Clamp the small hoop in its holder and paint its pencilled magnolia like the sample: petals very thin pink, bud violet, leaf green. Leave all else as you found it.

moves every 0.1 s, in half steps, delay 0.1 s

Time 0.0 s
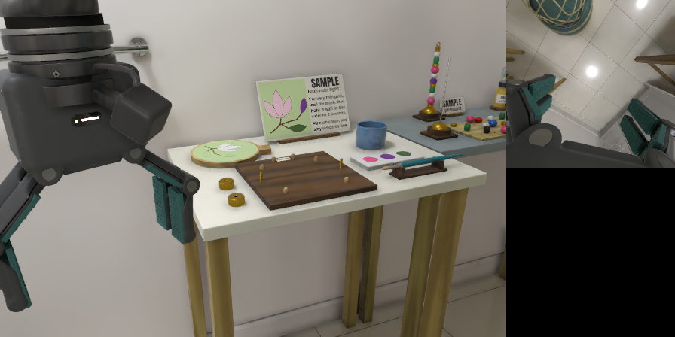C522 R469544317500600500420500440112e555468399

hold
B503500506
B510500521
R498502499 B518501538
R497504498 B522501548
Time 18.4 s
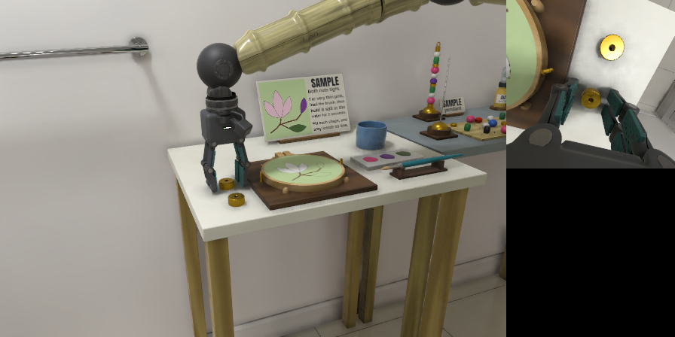C522 R484581444500600500406500466052e597486462

R498498499500500500469
hold
hold
hold
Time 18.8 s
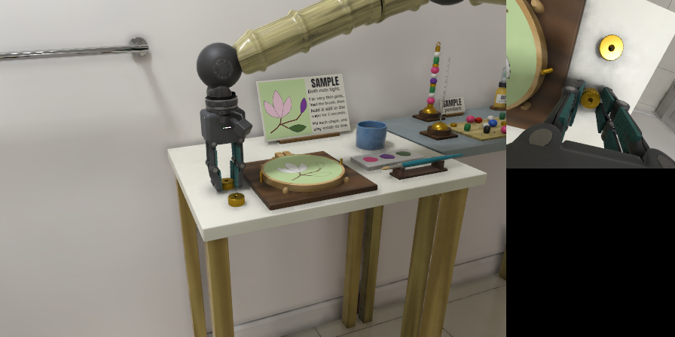C522 R484581444500600500406500466029e597486462

hold
hold
R500482500
R504464500
R519446504
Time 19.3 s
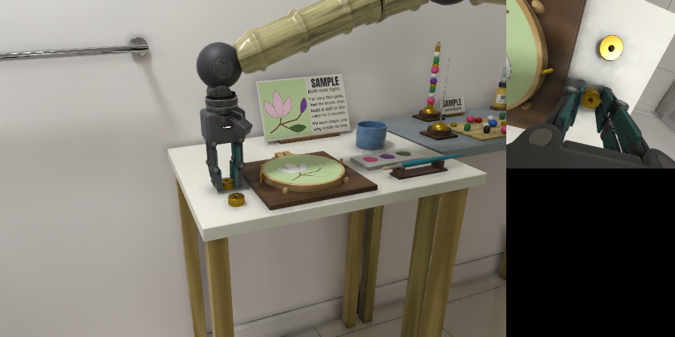C522 R484578445500600500406500466029e598484462

R537442508500502500500
R559458515500504500500
R571482515498504499500
R560496513
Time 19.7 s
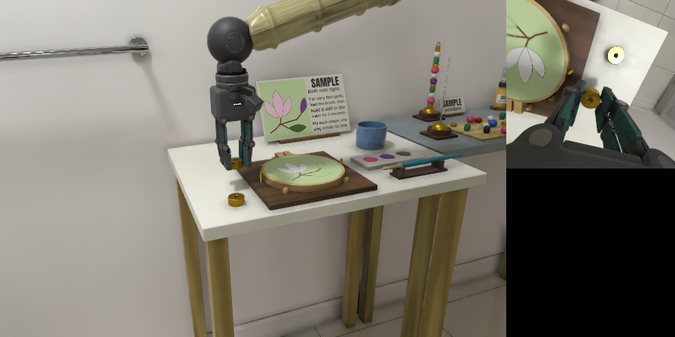C522 R494570447499600500405499468029e610478465

R539498509499502497500
R520500502501502498500
hold
hold
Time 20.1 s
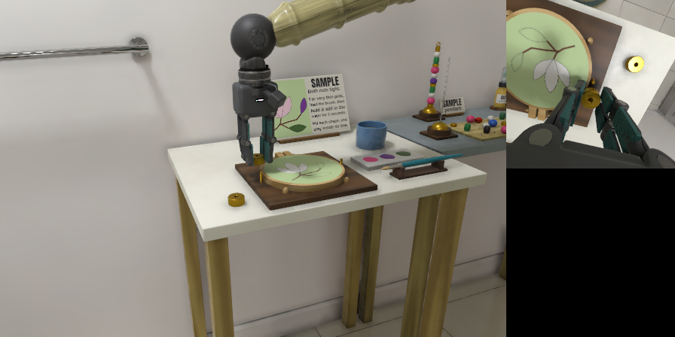C522 R501569448500600500405500469029e615478467

hold
R503500490
R506502478
R508504475
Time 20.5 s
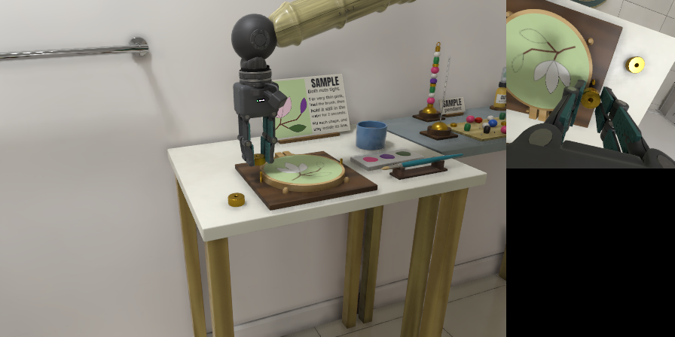C522 R502570446500600500405500469029e615478467

R507506481
R504508489
R501508494
R499508497
